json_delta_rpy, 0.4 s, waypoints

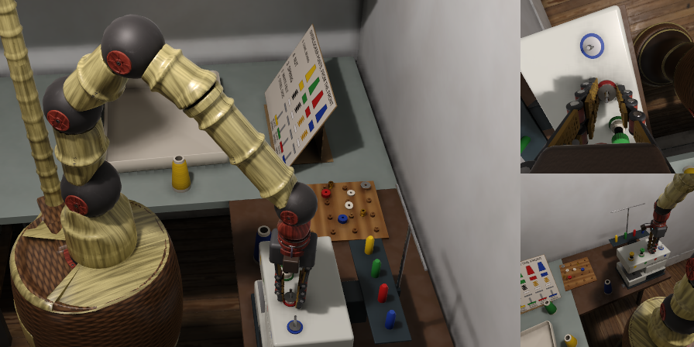R 341 -341 240, 0 1 -100, -81 58 1, 27. Base. Camera -168 -1185 1521, 33 65 -69, 89 -46 0

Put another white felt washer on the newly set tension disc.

{"arm": {"position": {"x": 0.0, "y": 0.5, "z": -0.3}, "rotation": {"roll": 0.1, "pitch": -0.1, "yaw": 0.0}, "grip": 0.32}, "base": {"forward": 0.1, "left": 0.0, "turn_left": 0.0}}
